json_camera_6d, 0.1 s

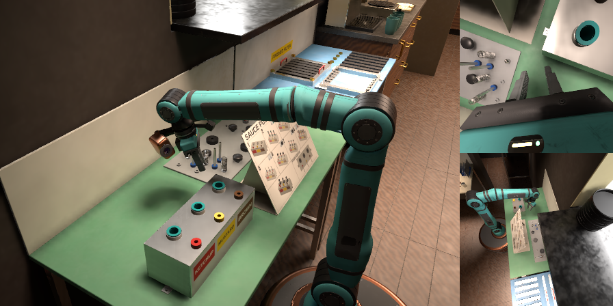R -93 35 1255, 33 79 52, 5 54 -84, 34. Base. Camera 1666, 3 -84 -54
{"arm": {"position": [-0.093, 0.035, 1.255], "rotation": [0.943, -0.302, -0.140, 0.048, 0.539, -0.841], "gripper": 0.034}, "base": [0.000, 0.000, 0.000]}

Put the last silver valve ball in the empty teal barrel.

{"arm": {"position": [-0.077, 0.030, 1.322], "rotation": [0.870, -0.488, -0.074, 0.229, 0.533, -0.815], "gripper": 0.034}, "base": [0.000, 0.000, 0.000]}
